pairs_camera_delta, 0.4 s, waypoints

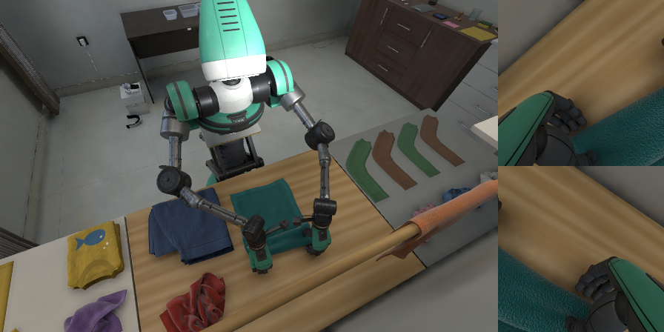R 54 341 890, -3 29 96, 29 92 -27, 36, tips 15 21 124, 21 73 125, 4 72 125, -12 73 121, -27 75 109. L 227 298 923, -20 33 92, -28 -92 27, 36, tips 15 -21 124, 21 -72 125, 4 -73 125, -12 -73 122, -28 -75 109. Base. Camera 1738, 1 -61 -80

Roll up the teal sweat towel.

R: position x=+0 y=-1 z=+0 rotation rx=-0.1 ry=-0.1 rz=+0.0 grip=+1 thumb thumb_x=+0 thumb_y=-1 thumb_z=+0 middle middle_x=+0 middle_y=+0 middle_z=+1 ring ring_x=+0 ring_y=+0 ring_z=+1 little little_x=+0 little_y=+0 little_z=+0 | L: position x=+1 y=+0 z=+0 rotation rx=-0.1 ry=+0.2 rz=+0.0 grip=+1 thumb thumb_x=+0 thumb_y=+0 thumb_z=+0 index index_x=+0 index_y=+0 index_z=+0 middle middle_x=+0 middle_y=-1 middle_z=+0 ring ring_x=+0 ring_y=+0 ring_z=+0 little little_x=+0 little_y=+0 little_z=+0 | base forward=+0 left=+0 turn_left=+0.0
